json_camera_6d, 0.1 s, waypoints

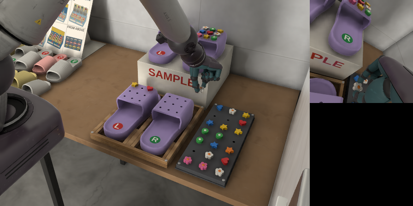R 145 -54 984, 3 79 61, 70 -45 55, 9, tips 15 28 124, 16 61 126, 7 44 69, -10 40 61, -22 40 56. Base. Camera 656, 0 -80 -59
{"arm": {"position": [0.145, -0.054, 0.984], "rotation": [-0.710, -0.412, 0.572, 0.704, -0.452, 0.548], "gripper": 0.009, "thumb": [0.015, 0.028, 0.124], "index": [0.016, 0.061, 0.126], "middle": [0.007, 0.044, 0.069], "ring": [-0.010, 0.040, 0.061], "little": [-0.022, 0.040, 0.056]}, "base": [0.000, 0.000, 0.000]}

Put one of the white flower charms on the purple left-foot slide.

{"arm": {"position": [0.036, -0.080, 1.008], "rotation": [-0.907, -0.252, 0.338, 0.422, -0.562, 0.711], "gripper": 0.000, "thumb": [0.015, 0.033, 0.124], "index": [0.016, 0.056, 0.125], "middle": [0.007, 0.044, 0.068], "ring": [-0.010, 0.041, 0.060], "little": [-0.021, 0.040, 0.055]}, "base": [0.000, 0.000, 0.000]}
